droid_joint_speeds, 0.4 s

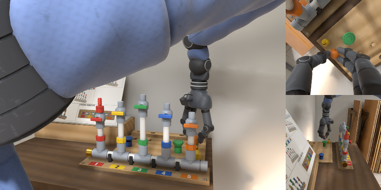R joints 121 39 -124 109 -68 17 96, 748 -234 902, 2 2 -100, 49 87 3, 16, tips 0 -19 176, 15 19 178, -15 20 178. Torso joints 569. Camera -35 -471 1168, 85 51 -14, 51 -86 -1

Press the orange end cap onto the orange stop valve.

[0.32, 0.13, 0.09, 0.24, -0.19, 0.23, 0.08, 0.99, 0.000, 0.000, 0.000, 0.000, 0.000, 0.000, 0.000, 0.000, 0.000, -0.004]
